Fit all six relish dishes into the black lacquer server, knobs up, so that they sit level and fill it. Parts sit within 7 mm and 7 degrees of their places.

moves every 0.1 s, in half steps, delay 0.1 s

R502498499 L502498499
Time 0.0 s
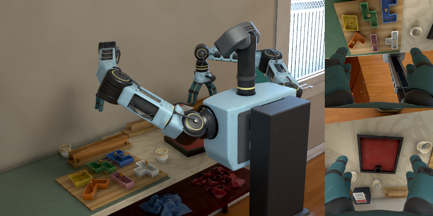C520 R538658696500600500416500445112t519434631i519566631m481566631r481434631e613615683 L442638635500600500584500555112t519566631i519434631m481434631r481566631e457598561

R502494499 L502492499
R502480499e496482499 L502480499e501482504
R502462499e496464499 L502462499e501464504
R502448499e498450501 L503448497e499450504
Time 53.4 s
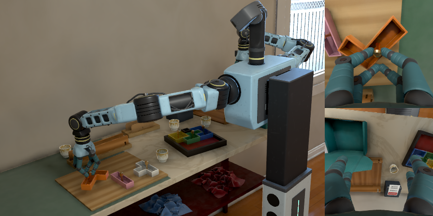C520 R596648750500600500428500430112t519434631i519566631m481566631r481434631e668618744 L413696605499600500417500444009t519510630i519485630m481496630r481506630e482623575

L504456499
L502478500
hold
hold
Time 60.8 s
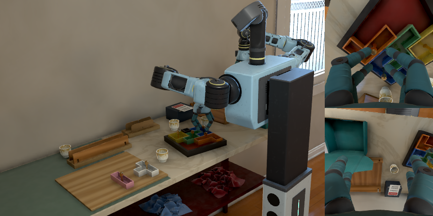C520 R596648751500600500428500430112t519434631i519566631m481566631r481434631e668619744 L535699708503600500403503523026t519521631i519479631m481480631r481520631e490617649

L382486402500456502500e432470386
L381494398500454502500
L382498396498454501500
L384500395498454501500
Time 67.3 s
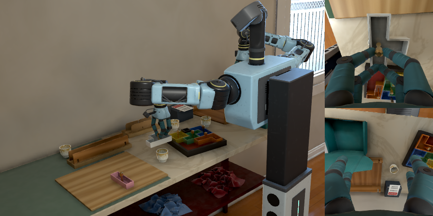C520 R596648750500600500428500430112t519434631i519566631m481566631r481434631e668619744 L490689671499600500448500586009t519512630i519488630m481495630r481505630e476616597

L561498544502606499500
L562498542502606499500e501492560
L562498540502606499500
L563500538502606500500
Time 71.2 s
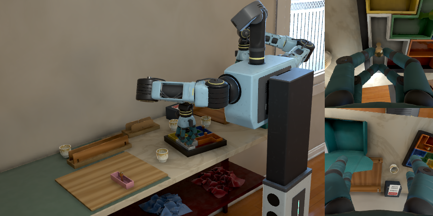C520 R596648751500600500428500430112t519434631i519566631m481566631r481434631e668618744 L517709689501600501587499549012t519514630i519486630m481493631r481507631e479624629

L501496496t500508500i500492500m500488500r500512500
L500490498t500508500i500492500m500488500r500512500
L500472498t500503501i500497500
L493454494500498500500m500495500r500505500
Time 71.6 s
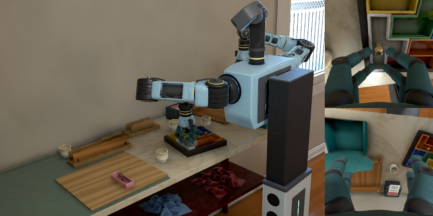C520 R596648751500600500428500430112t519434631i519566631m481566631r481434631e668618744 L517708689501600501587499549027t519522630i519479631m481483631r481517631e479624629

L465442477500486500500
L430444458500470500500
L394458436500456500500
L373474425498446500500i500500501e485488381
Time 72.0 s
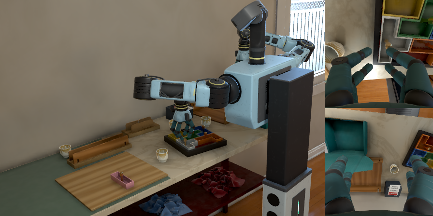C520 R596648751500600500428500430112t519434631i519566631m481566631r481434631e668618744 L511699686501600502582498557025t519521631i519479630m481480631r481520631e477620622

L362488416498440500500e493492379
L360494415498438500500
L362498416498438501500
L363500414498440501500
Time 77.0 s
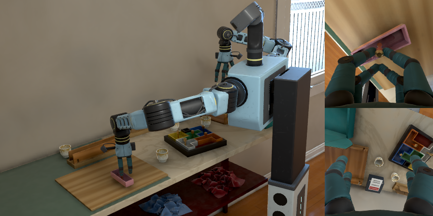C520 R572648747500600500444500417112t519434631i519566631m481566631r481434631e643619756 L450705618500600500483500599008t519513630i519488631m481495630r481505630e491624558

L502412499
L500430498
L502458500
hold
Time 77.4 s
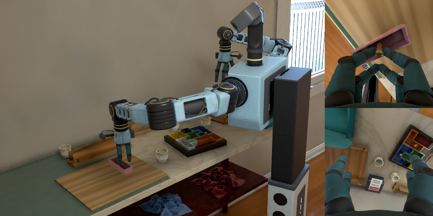C520 R572648747500600500444500417112t519434631i519566631m481566631r481434631e643619756 L450691618500600500483500599008t519513630i519488631m481495630r481505630e493622556

hold
hold
L512498517500508500500
L525498539500518500500
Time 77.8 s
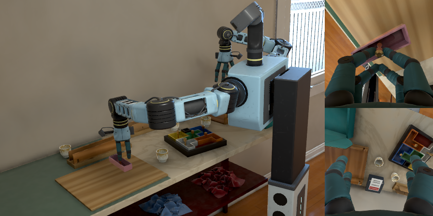C520 R572648747500600500444500417112t519434631i519566631m481566631r481434631e643619756 L450689618500600500483500599008t519513630i519488631m481495630r481505630e493622556

L544498571500534502500e475488541
L559498593500548502500e470482554
L577498612500558500500
L590498619500564500500
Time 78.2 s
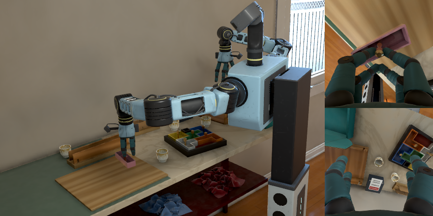C520 R572648747500600500444500417112t519434631i519566631m481566631r481434631e643619756 L456689628500600500500500600008t519513630i519488631m481495630r481505630e490620561

L598496619500566500500
L603498615500568500500
L610498610500568500500e475486601
L614498605500570498500
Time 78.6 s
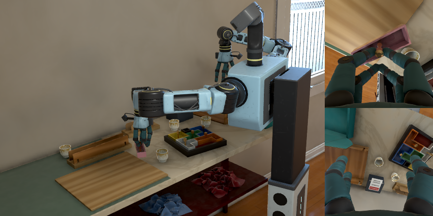C520 R572648747500600500444500417112t519434631i519566631m481566631r481434631e643619756 L473689650499600498541502591008t519513630i519488631m481495630r481505630e483617579

L619498600500570498500
L625498595500568498500
L630500590500568500500
L633500585502568500500
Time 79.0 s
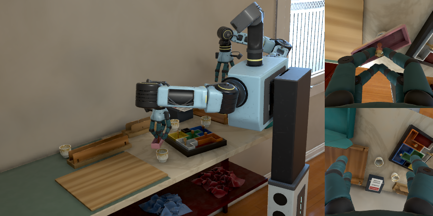C520 R572648748500600500444500417112t519434631i519566631m481566631r481434631e643619756 L493689668499600498574502567008t519513630i519488631m481495630r481505630e481616598

L639500578502568500500e518496618
L642500573502568499500
L646506566500568498500t500481491i500531481
L644514559500566498500
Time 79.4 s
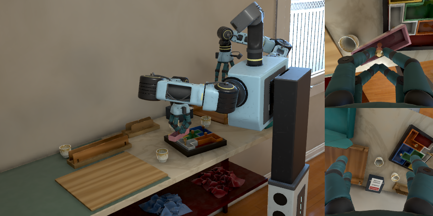C520 R572648748500600500444500417112t519434631i519566631m481566631r481434631e643619756 L516689681498600498594503533008t519513630i519488631m481495630r481505630e485616618

L622532547500554500500
L591550531502540500500
L552558515502522499500
L524554504
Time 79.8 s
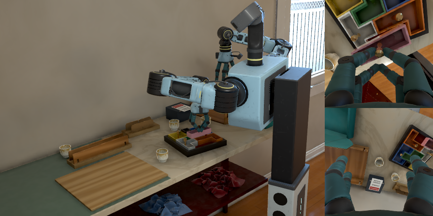C520 R572648748500600500444500417112t519434631i519566631m481566631r481434631e643619756 L534694689497600498600503505008t519513630i519488631m481495630r481505630e491619631

L504534499
L501516496
hold
hold
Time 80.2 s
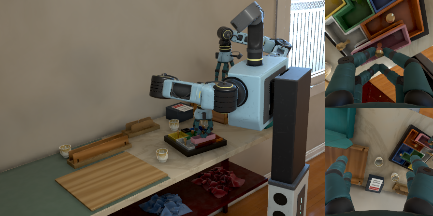C520 R572648748500600500444500417112t519434631i519566631m481566631r481434631e643619756 L537701690498600499600502501008t519513630i519488631m481495630r481505630e493623633

hold
hold
hold
L499500496
L497500495
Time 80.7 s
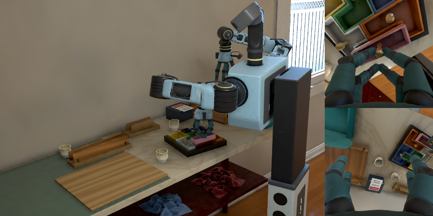C520 R572648748500600500444500417112t519434631i519566631m481566631r481434631e643619756 L537701690498600499600502501008t519513630i519488631m481495630r481505630e493623633

hold
hold
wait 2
L504500499
L506504500
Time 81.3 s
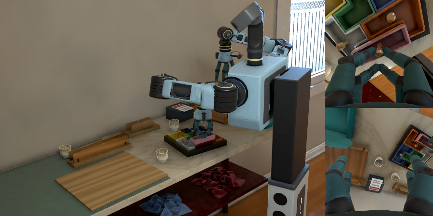C520 R572648748500600500444500417112t519434631i519566631m481566631r481434631e643619756 L537701690498600499600502501008t519513630i519488631m481495630r481505630e492623633

L506508500
L505510497502502500500
L503512497
L501512496
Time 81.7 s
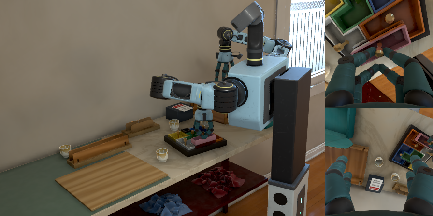C520 R572648748500600500444500417112t519434631i519566631m481566631r481434631e643619756 L537703690498600500600502501008t519513630i519488631m481495630r481505630e493624634

L501512496
L500512498
L500512498
L500514498
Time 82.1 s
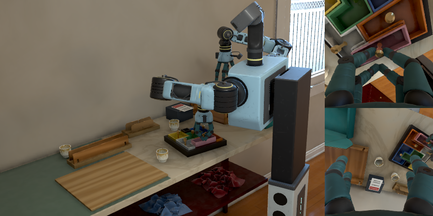C520 R572648748500600500444500417112t519434631i519566631m481566631r481434631e643619756 L537705690498600500600502500008t519513630i519488631m481495630r481505630e493625634

L501512496
L501512496
L501512496
L500512498
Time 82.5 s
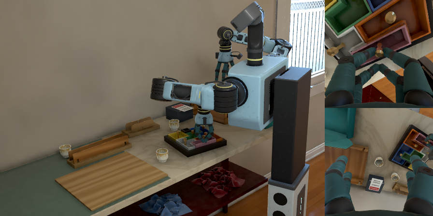C520 R572648748500600500444500417112t519434631i519566631m481566631r481434631e643619756 L538708690498600500600502500008t519513630i519488631m481495630r481505630e493626634

L500508498
hold
hold
Lt500486494i500525486m500521487r500479487
L500498498t500495498i500509496m500508496r500492496
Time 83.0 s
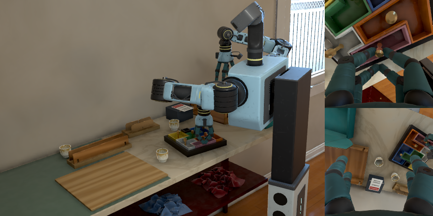C520 R572648748500600500444500417112t519434631i519566631m481566631r481434631e643619756 L538709690498600500600502500010t519514630i519488631m481495630r481506630e493627635

Lt500501500i500499500m500499500r500501500
Lt500503500i500497500m500497500r500503500
L500496498t500505500i500495500m500495500r500505500
L501490496t500509500i500492500m500488500r500512500
L501474496t500506500i500494500m500488500
L501454496i500495500m500489500r500510500
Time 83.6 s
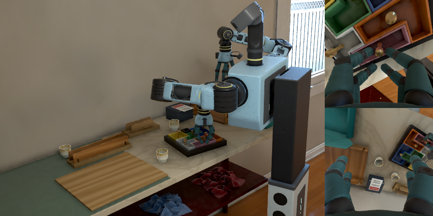C520 R572648748500600500444500417112t519434631i519566631m481566631r481434631e643619756 L538708690498600500600502500024t519521631i519481631m481486631r481514631e493626635

L500424498t500512500i500486500m500482500r500518500
L500396498500502500500t500515501i500483500m500481501r500519501
L501374496500512500500m500485500r500515500
L501368494498524500500t500506500
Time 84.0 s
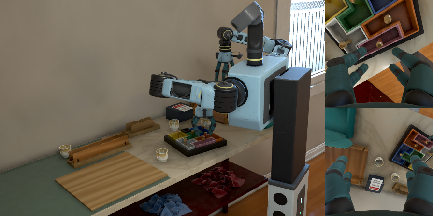C520 R572648748500600500444500417112t519434631i519566631m481566631r481434631e643619756 L538695690498600501600502500051t519534631i519467631m481468631r481532631e492621633

L502378492498546500500
L502398492498564500500
L501430490498582500500
L501458490499592498500e497486489
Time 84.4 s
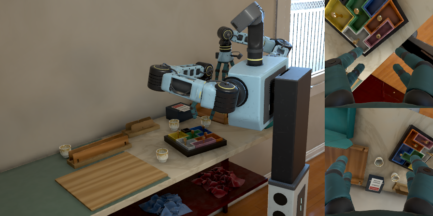C520 R572648748500600500444500417112t519434631i519566631m481566631r481434631e643619756 L538675689498600501596502473059t519538631i519463631m481462631r481538631e492612630

L501482490499596498500e496500493
L501492490499594498500
L502498490498586500500
L502500492498574500500
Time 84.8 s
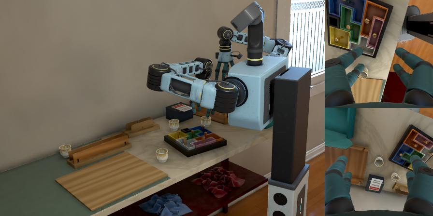C520 R572648748500600500444500417112t519434631i519566631m481566631r481434631e643619756 L538671688500600501563501422059t519538631i519463631m481462631r481538631e490611628

L502500492498558500500
L501500494500542500500
L501500494500524500500
L501500496500512500500
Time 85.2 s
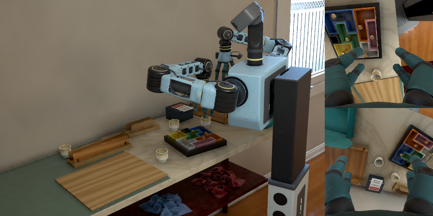C520 R572648748500600500444500417112t519434631i519566631m481566631r481434631e643619756 L538671687500600500538500408059t519538631i519463631m481462631r481538631e490613628

hold
hold
hold
hold
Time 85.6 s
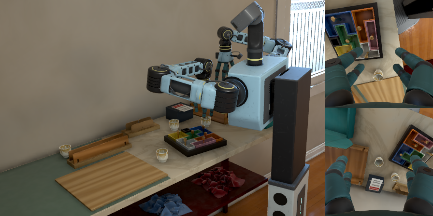C520 R572648748500600500444500417112t519434631i519566631m481566631r481434631e643619756 L538672687500600500537500407059t519538631i519463631m481462631r481538631e490613628

hold
hold
hold
hold
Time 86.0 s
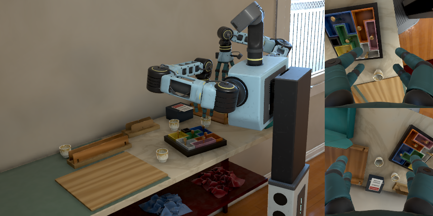C520 R572648748500600500444500417112t519434631i519566631m481566631r481434631e643619756 L538672687500600500537500407059t519538631i519463631m481462631r481538631e490613628

hold
hold
hold
hold
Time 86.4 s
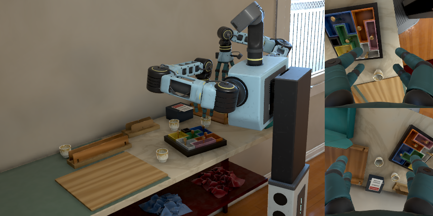C520 R572648748500600500444500417112t519434631i519566631m481566631r481434631e643619756 L538672687500600500537500407059t519538631i519463631m481462631r481538631e490613628

done
